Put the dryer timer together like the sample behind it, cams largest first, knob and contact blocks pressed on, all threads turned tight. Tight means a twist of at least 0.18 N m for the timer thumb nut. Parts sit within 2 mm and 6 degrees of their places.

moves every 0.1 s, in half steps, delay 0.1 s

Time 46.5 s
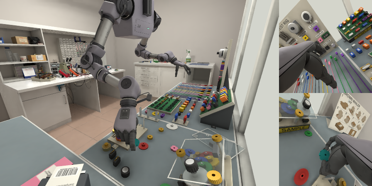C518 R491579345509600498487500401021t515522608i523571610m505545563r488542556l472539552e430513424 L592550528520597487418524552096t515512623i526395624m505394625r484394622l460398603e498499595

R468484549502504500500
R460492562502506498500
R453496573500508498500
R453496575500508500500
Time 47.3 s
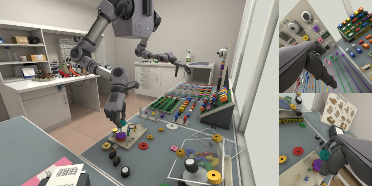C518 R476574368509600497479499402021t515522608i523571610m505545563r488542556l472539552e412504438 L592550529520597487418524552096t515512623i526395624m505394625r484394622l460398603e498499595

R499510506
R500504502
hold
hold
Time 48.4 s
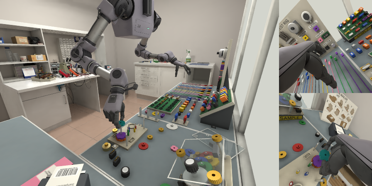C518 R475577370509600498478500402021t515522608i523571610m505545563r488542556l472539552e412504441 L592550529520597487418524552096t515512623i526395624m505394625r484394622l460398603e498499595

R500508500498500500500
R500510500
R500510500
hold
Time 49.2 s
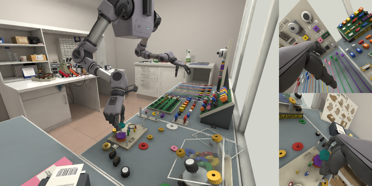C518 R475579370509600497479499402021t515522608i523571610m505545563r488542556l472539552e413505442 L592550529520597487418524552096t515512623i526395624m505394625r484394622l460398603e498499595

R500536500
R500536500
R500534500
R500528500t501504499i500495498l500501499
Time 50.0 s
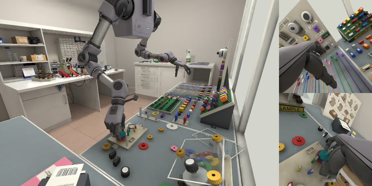C518 R475590370509600497478500402023t515521608i523573610m505545563r488542556l472539552e419510444 L592550529520597487418524552096t515512623i526395624m505394625r484394622l460398603e498499595

Rt500499500i500501500
Rt500496500i500503500
Rt500495500i500505500
Rt500497500m500499502r500499502l500500501
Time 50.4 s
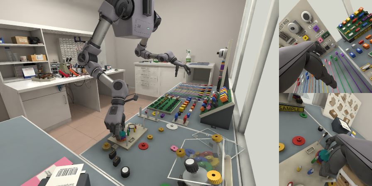C518 R475590370509600497478500402028t515517608i523575610m505545563r488542556l472539552e419510444 L592550529520597487418524552096t515512623i526395624m505394625r484394622l460398603e498499595

Ri500502500m500499506r500499505l500499504
Rm500498507r500499505l500498505
Rm500499507r500499506l500499505
Rm500500505r500499505l500499504
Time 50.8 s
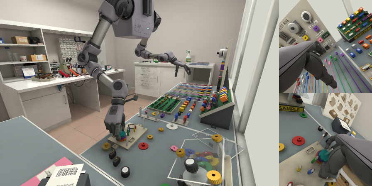C518 R475590370509600497478500402029t515516608i524577610m505543570r489541561l473538557e419510444 L592550529520597487418524552096t515512623i526395624m505394625r484394622l460398603e498499595

Rm500501504r500499504
hold
R500494500r500500501
R500472500r500500501
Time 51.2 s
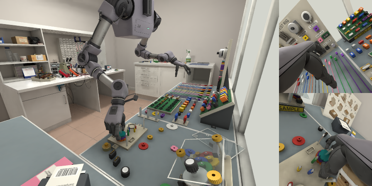C518 R475590370509600497478500402029t515516608i524577610m505544574r489540565l473537559e418509444 L592550529520597487418524552096t515512623i526395624m505394625r484394622l460398603e498499595

R500448500
R504436498
R512436496t500504500i500498500
R529458492502506500500t500506500i499495500
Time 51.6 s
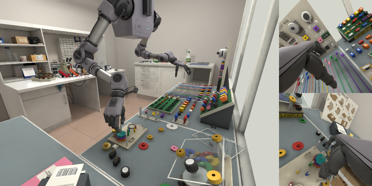C518 R476577370509600497478499402029t515517608i524577610m505544574r489540566l473537559e413505441 L592550528520597487418524552096t515512623i526395624m505394625r484394622l460398603e498499595

R549486488502510500500
R574508482500514500500t500501500i500499500
R592520478500516502500t501502500i500498499m500500499r500500499l500500499
R602524475500518502500t500498500i500498500m500500501r500500501l500500501
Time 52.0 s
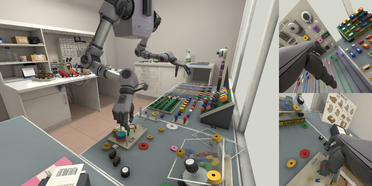C518 R491577366509600497469500405022t515521608i523573610m505544574r489540566l473537559e431516442 L592550529520597487418524552096t515512623i526395624m505394625r484394622l460398603e497499595

R605522472500518500500t500499500i500499500m500500501r500500501
R604522474500518500500t500502499i500497499m500500499r500500499l500501500
R606524474500518500500t500501500i500499500m500500499r500500499
R604524474498518500500t500503499i500497499l500500499
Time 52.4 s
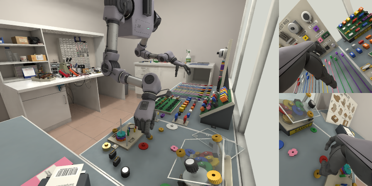C518 R514583360508600497456501410020t516522608i523570609m505544573r489540565l473538559e461524439 L592550529520597487418524552096t515512623i526395624m505394625r484394622l460398603e497499595

R596522475498518500500t500500501i500501501m500500501r500500501l500500501
R580518480500514500500
R558512484500510500500
R527506492t500499500
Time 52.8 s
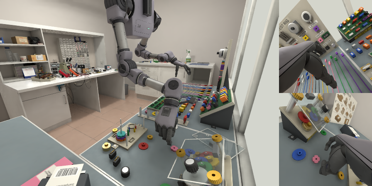C518 R531586355507600495446500416020t515522609i523571610m505544574r489540566l473538560e482521434 L592550528520597487418524552096t515512623i526395624m505394625r484394622l460398603e497499595

hold
hold
R500500500
hold
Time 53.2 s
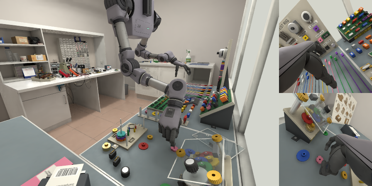C518 R532587355507600495446500416021t515522609i523571610m505544574r489540566l473538560e483521433 L592550529520597487418524552096t515512623i526395624m505394625r484394622l460398603e498499595

R500500500
hold
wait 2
R498524500
R498544500
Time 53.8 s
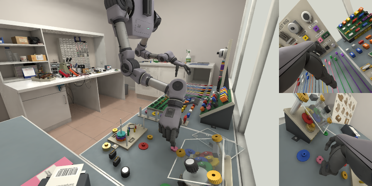C518 R532589355507600495446500416021t515522609i523571610m505544574r489540566l473538560e484521433 L592550528520597487418524552096t515512623i526395624m505394625r484394622l460398603e498499595

R498546500
R500536500
R498526502
R498520502
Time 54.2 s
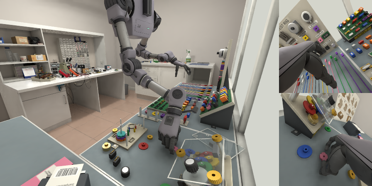C518 R532596355507600495446500416021t515522609i523571610m505544574r489540566l473538560e486520432 L592550529520597487418524552096t515512623i526395624m505394625r484394622l460398603e498499595

R500512502
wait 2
Rt501502500i500498500
Rt500505500i499495500
hold
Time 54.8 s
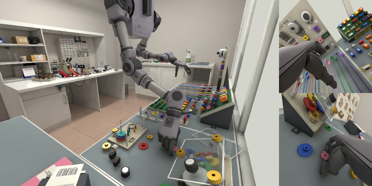C518 R532598355508600495446500416020t515522608i523570609m505544574r489540566l473538560e486520431 L592550528520597487418524552096t515512623i526395624m505394625r484394622l460398603e498499595

Ri500495500
Ri499496501
Rt500498500i500499500l500500499
Rt501501500i500497499m500500498r500500498l500500498
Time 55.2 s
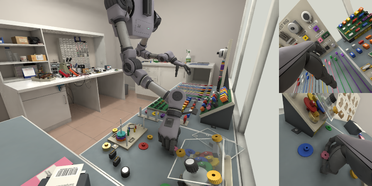C518 R532598355508600495446500416014t515525608i523566609m505544574r489540566l473538560e487520431 L592550528520597487418524552096t515512623i526395624m505394625r484394622l460398603e498499595

Rt501504499i500496498m500500497r500500497l500500497
hold
Rt501506499i500495498m500500497r500500497l500500498
Rm500500497r500500497l500500498
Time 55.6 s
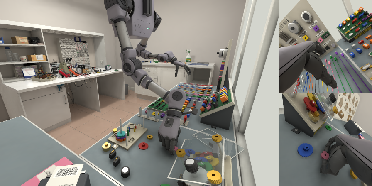C518 R532598355508600495446500416013t515526607i523565609m505544572r489540564l473538557e487520431 L592550529520597487418524552096t515512623i526395624m505394625r484394622l460398603e498499595

Ri499494498m500500497l500500498
Rt500505499m500500497r500500497l500500498
R496500502
R494490503m500500497r500501497l500501498
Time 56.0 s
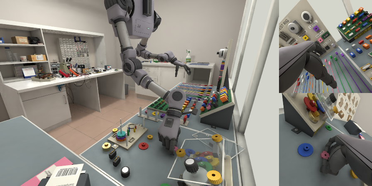C518 R532598355508600495446500416013t515526608i522564609m505544568r489540560l473538555e486520432 L592550528520597487418524552096t515512623i526395624m505394625r484394622l460398603e498499595

R490476503
R478468505m500500497r500501498l500501498
R463466509500498500500
R445460513m500501498r500501498l500501498
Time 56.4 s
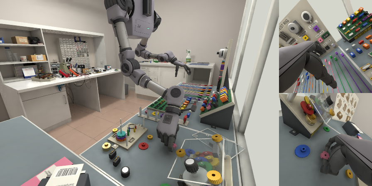C518 R529593356508600495446500416013t515526608i522564609m505544565r488541557l473539553e479522435 L592550528520597487418524552096t515512623i526395624m505394625r484394622l460398603e498499595

R431454515500496500500
R422452518
R416450521502496500500
R414456521502496500500
